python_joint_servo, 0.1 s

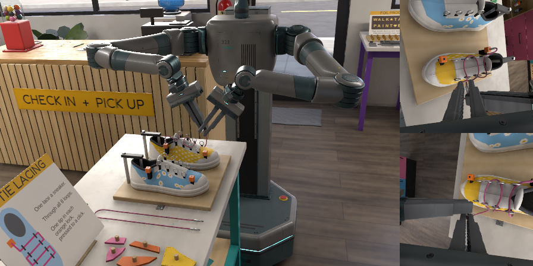R joints 94 44 -94 123 -83 62 -102, 501 -73 962, 0 44 -90, 0 -90 -44, 5. L joints 77 29 -77 116 -98 63 -94, 531 -62 960, 5 -60 -80, 1 -80 60, 12. Torso joints 676. Base. Camera 1765 306 1574, -86 -27 -43, -27 96 -6
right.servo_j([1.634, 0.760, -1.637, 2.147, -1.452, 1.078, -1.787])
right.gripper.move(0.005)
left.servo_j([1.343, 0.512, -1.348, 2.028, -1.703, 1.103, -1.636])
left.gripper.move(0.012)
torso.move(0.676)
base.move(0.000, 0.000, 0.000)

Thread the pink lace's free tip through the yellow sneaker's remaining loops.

right.gripper.move(0.000)
left.servo_j([1.347, 0.515, -1.344, 2.019, -1.690, 1.105, -1.649])
left.gripper.move(0.020)
